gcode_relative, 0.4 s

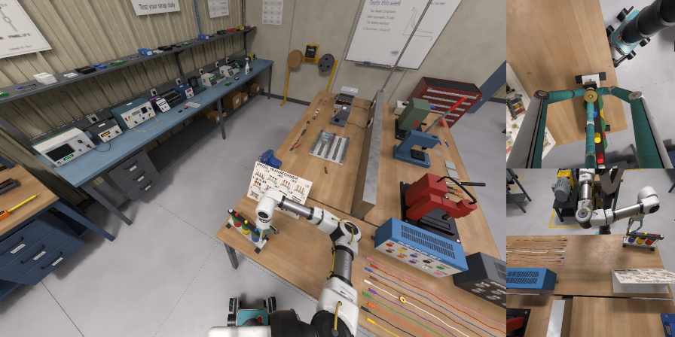R 442 -68 176, 0 0 -100, -22 98 0, 22, tips 0 -17 198, 15 9 199, -16 8 199. Base. Camera 59 -9 1136, 68 -1 -73, -2 -100 0

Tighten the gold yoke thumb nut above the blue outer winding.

G91 G1 X-0.9 Y-0.6 Z-1.0 A0.1 B0.0 C11.4 S26.1
M100 (thumb) 0.0 -8.3 2.4
M100 (index) 12.9 6.0 4.4
M100 (middle) -11.2 5.8 3.6
